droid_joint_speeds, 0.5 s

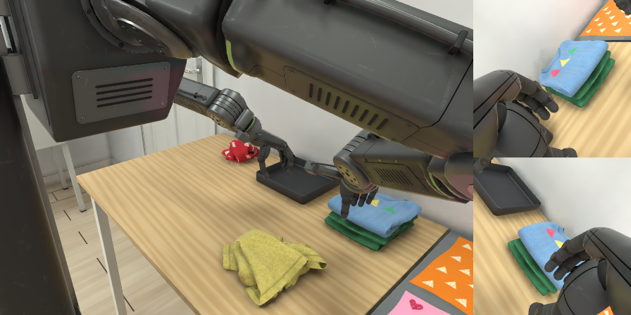R joints 52 65 -91 118 18 -33 64, 438 -193 933, 7 12 -99, 90 41 12, 36, tips 13 15 104, 18 64 105, 3 64 105, -11 64 102, -24 65 92. L joints 47 34 -87 114 10 -61 71, 435 8 933, 7 -12 -99, -92 38 -12, 42, tips 13 -12 104, 18 -67 105, 4 -67 105, -11 -67 102, -23 -69 92. Torso joints 862. Base. Camera -91 -514 1311, 55 72 -42, 79 -61 -1

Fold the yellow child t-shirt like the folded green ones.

[0.01, -0.01, -0.01, -0.03, 0.02, 0.01, -0.01, 0.56, 0.000, 0.000, 0.000, 0.000, 0.000, 0.000, 0.000, 0.000, 0.000, 0.000, 0.000, 0.000, 0.000, 0.000, 0.000, 0.01, -0.01, 0.00, -0.02, 0.02, 0.02, -0.01, 0.48, 0.000, 0.000, 0.000, 0.000, 0.000, 0.000, 0.000, 0.000, 0.000, 0.000, 0.000, 0.000, 0.000, 0.000, 0.000, 0.000, -0.170, -0.016, 0.039]
